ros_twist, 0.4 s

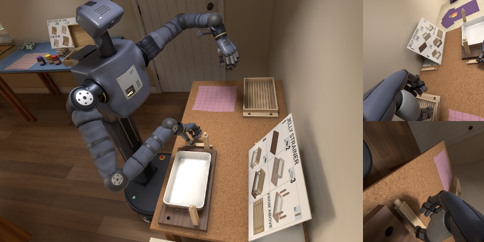R 384 39 48, 48 5 -88, -34 93 -13, 29, tips 15 25 124, 21 69 125, 4 69 125, -12 70 122, -28 72 109. L 440 350 310, 0 0 -100, -82 57 0, 34, tips 15 -22 124, 21 -71 125, 4 -71 125, -13 -72 122, -28 -74 109. Base. Camera 822 -583 917, -45 57 -68, 86 49 -16

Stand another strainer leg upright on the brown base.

right_twist: {linear: {x: 0.001, y: 0.001, z: -0.065}, angular: {x: 0.00, y: 0.00, z: 0.00}}
right_gripper: {position: 0.030}
right_thumb: {thumb_x: 0.000, thumb_y: 0.000, thumb_z: 0.000}
right_index: {index_x: 0.000, index_y: 0.000, index_z: 0.000}
right_middle: {middle_x: 0.000, middle_y: 0.000, middle_z: 0.000}
right_ring: {ring_x: 0.000, ring_y: 0.000, ring_z: 0.000}
right_little: {little_x: 0.000, little_y: 0.000, little_z: 0.000}
left_twist: {linear: {x: 0.000, y: 0.000, z: 0.000}, angular: {x: 0.00, y: 0.00, z: 0.00}}
left_gripper: {position: 0.034}
left_thumb: {thumb_x: 0.000, thumb_y: 0.000, thumb_z: 0.000}
left_index: {index_x: 0.000, index_y: 0.000, index_z: 0.000}
left_middle: {middle_x: 0.000, middle_y: 0.000, middle_z: 0.000}
left_ring: {ring_x: 0.000, ring_y: 0.000, ring_z: 0.000}
left_little: {little_x: 0.000, little_y: 0.000, little_z: 0.000}
cmd_vel: {linear: {x: 0.000, y: 0.000}, angular: {z: 0.000}}
